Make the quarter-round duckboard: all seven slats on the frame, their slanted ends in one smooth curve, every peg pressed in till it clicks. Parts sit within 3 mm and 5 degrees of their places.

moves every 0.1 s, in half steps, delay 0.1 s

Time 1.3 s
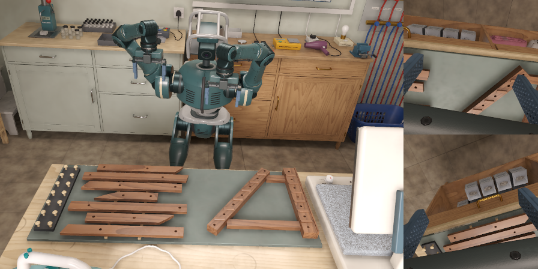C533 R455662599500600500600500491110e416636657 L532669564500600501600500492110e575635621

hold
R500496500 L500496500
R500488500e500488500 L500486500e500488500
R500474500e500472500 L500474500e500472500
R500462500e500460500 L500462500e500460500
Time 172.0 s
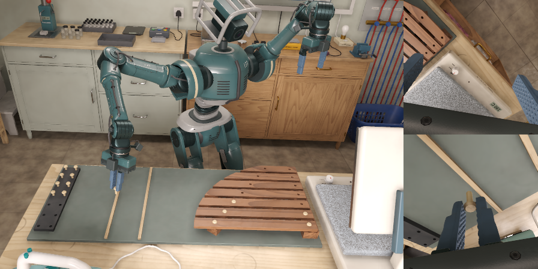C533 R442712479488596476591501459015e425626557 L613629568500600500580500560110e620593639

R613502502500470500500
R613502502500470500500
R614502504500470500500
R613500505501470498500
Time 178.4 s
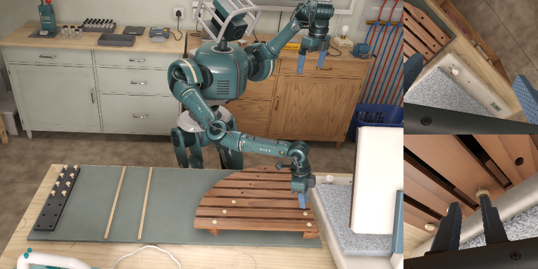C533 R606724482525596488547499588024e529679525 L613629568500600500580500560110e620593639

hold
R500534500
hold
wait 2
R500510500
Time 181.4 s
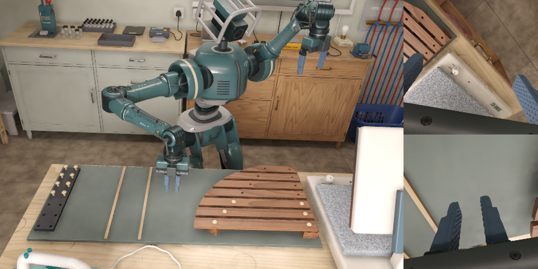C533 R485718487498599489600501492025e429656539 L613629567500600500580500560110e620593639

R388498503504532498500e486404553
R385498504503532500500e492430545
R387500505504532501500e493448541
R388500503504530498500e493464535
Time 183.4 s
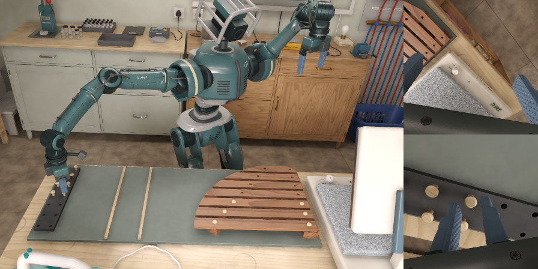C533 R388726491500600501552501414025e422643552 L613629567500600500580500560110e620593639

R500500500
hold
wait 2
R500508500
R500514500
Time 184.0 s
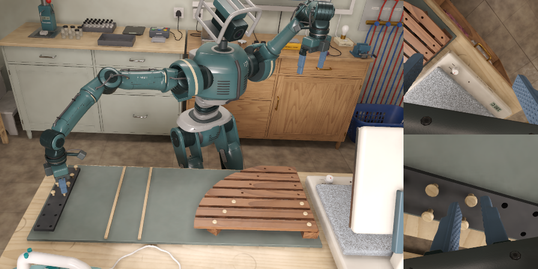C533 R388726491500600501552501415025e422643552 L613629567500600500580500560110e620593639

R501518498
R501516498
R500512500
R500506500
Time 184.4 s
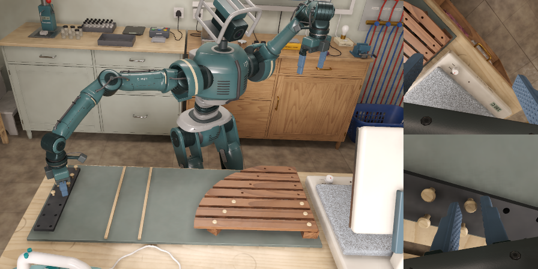C533 R388730491500600501552501415025e422645551 L613629567500600500580500560110e620593639

R500504500
R500502500
hold
R500500500500500500475
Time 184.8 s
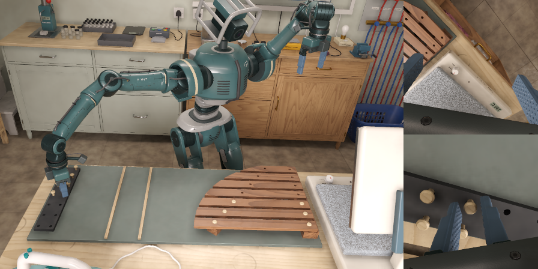C533 R388731491500600501552501415025e422646550 L613629567500600500580500560110e620593639

hold
hold
hold
hold
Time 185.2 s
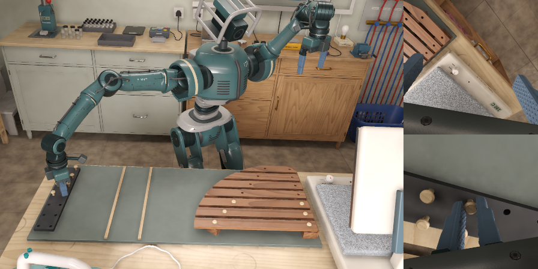C533 R388731491500600501552501415015e422646550 L613629567500600500580500560110e620593639

hold
R500486500
R499474502
R499464502
R503460500
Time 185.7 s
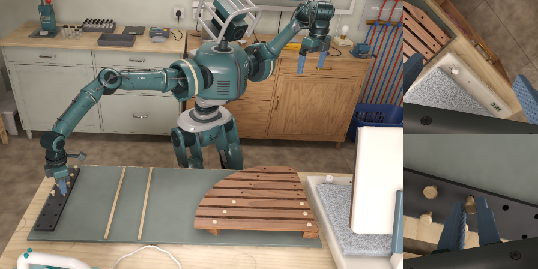C533 R388727491500600501552501415015e422644551 L613629567500600500580500560110e620593639

R517452501500494500500
R539446503500488500500
R569450503500480500500
R592460503501474498500
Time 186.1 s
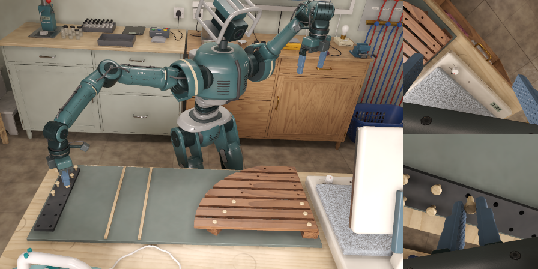C533 R393717491499600501557501418015e421638555 L613629567500600500580500560110e620593639

R606478505501470498500
R609490504501468498500
R610498506501466498500e509474507
R610500506498466499500
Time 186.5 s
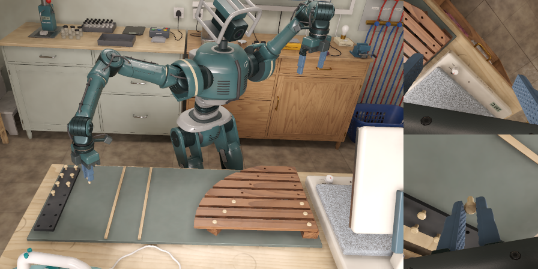C533 R416712492499600501574501433015e422629561 L613629567500600500580500560110e620593639

R610500506498468499500
R610500503501468498500
R610502503501466498500
R610502506501466498500
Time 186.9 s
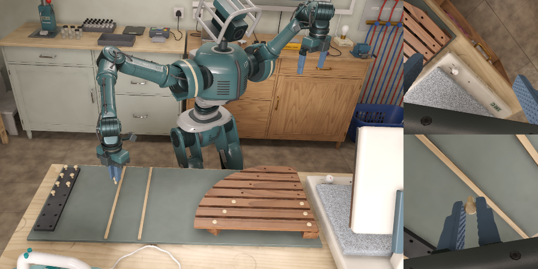C533 R439712493499600501588501453015e424626560 L613629568500600500580500560110e620593639

R610500506500468500500
R610500506500468500500
R609500504500466500500
R609500504501466498500
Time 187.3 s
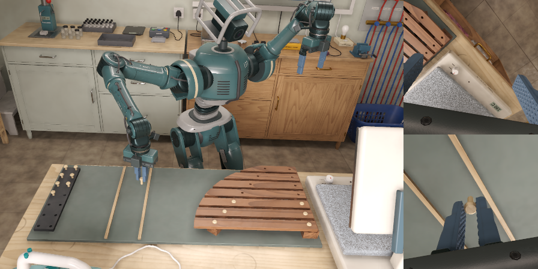C533 R462712494499600501597501475015e425630554 L613629567500600500580500560110e620593639

R612500504501468498500
R612502504501468498500
R603502505498468499500
R593502505498472499500e538662446
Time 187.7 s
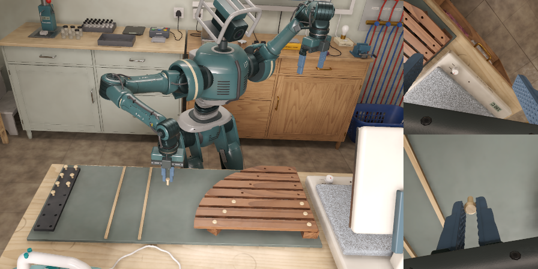C533 R486713495499600502600501499015e427645543 L613629567500600500580500560110e620593639

R594500503500472500500e567660444
R606500502500468500500e591618439
R612500504500466500500e594564442
R612502507500466500500e588526447
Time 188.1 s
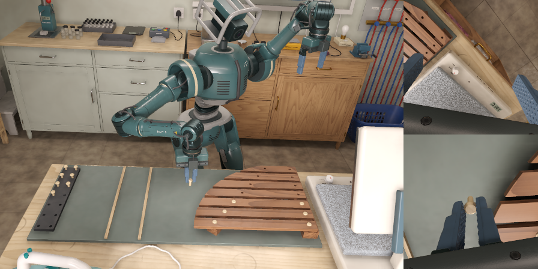C533 R507713495500600501598500521015e440676531 L613629567500600500580500560110e620593639

R609504507500468500500e587508451
R609508504498468499500e582496458
R609512504500468497500e581484462
R606516505501468498500e586490469
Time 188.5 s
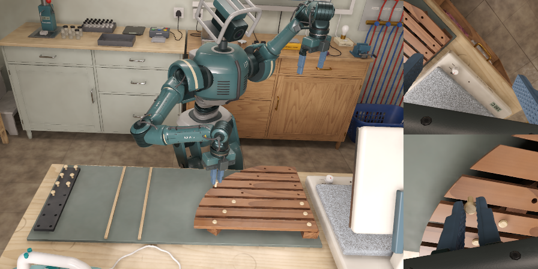C533 R530714496499600501590501544015e459679520 L613629567500600500580500560110e620593639

R594516503500472500500e581500478
R577516502498478499500
R556512503498484499500
R536508503500488500500
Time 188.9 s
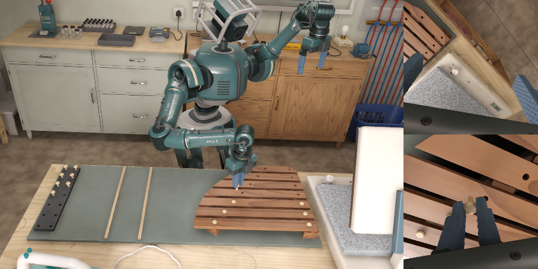C533 R549717497499600501580500560015e476678514 L613629567500600500580500560110e620593639

R520506501500494500500
hold
R503500500
R500500500
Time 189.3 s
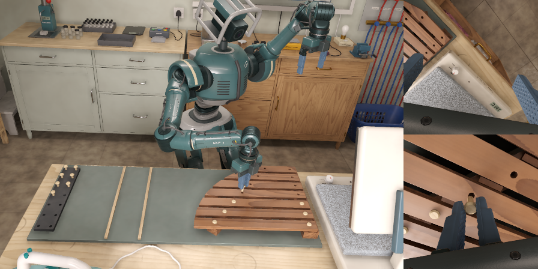C533 R553718497499600501577500563015e481679514 L613629567500600500580500560110e620593639

hold
hold
R500500500500498500500
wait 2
R502504501
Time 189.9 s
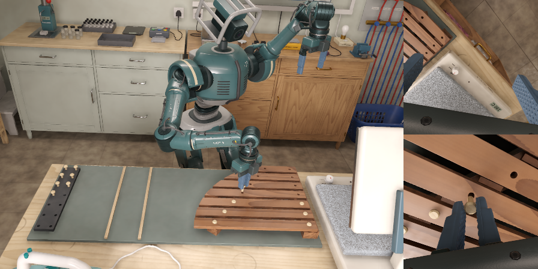C533 R553718497499600501577500564015e481679514 L613629567500600500580500560110e620593639

R502508501
R502512501
R500512500
R500512500
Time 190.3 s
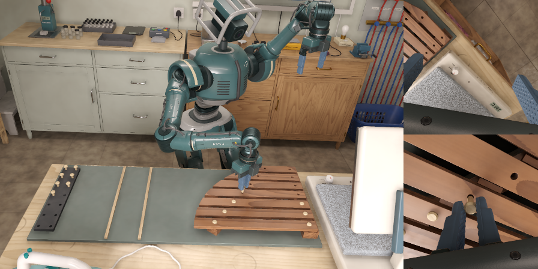C533 R553720497499600501577500564015e482679514 L613629567500600500580500560110e620593639

R500510500
R500506500
hold
hold
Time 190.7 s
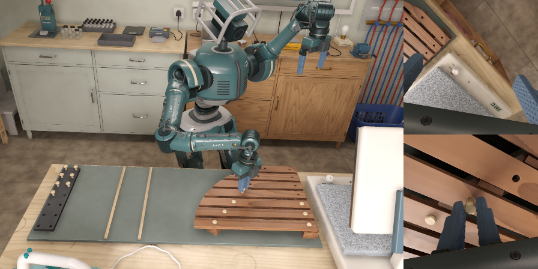C533 R553722497499600501577500564015e481680514 L613629567500600500580500560110e620593639

R500504500
R500510500
R500514500
R500514500500500500510
hold
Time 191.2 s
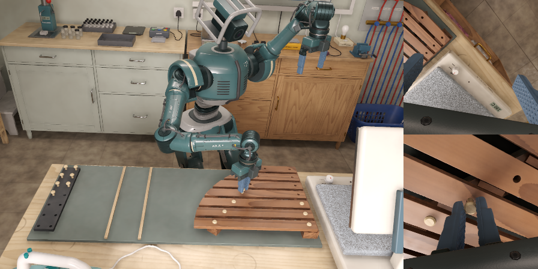C533 R553723497499600500577500564015e481681515 L613629568500600500580500560110e620593639

R500506500
hold
R500498500
R500486500
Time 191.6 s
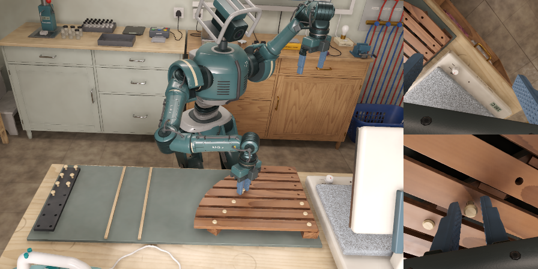C533 R553725497499600501577500564025e481681515 L613629568500600500580500560110e620593639

R502474501
R511478509
R520492516
R517504514
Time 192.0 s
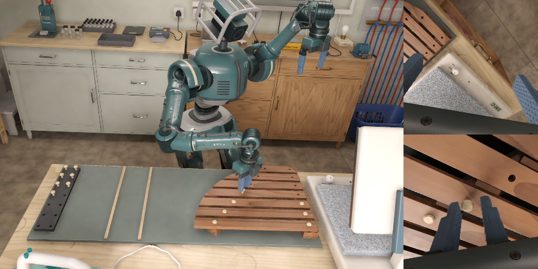C533 R554721499499600501577500564025e482680514 L613629567500600500580500560110e620593639

R506512505
R500522500
R500532500
R500538500
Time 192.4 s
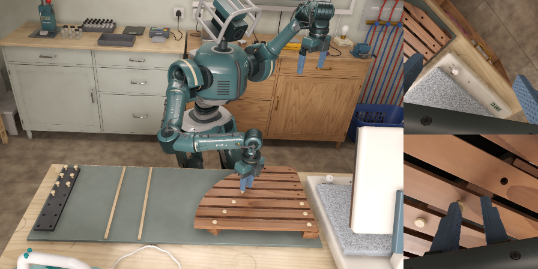C533 R556723500500600500577500564025e484681515 L613629568500600500580500560110e620593639

R499544502
R500538500
hold
hold
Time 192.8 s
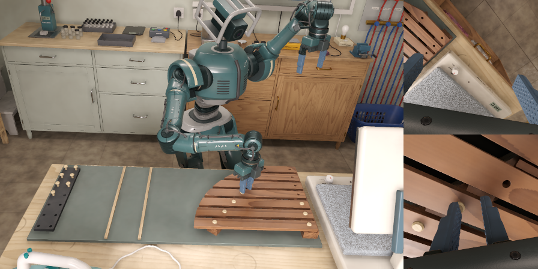C533 R556725500499600499577501564025e484682515 L613629568500600500580500560110e620593639

hold
hold
R499508502
R496486502504502498500
R474470500502508497500
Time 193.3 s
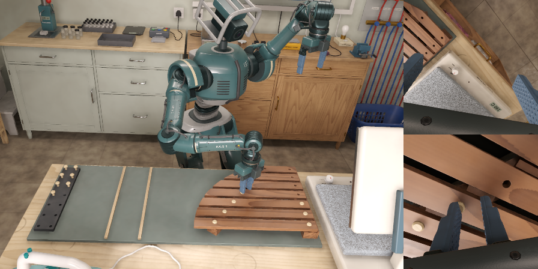C533 R556725500499600500577501564025e484682515 L613629568500600500580500560110e620593639

R446462498500516497500
R418472497500524497500
R400484495498528499500e404478516
R393492494500530500500e395472524
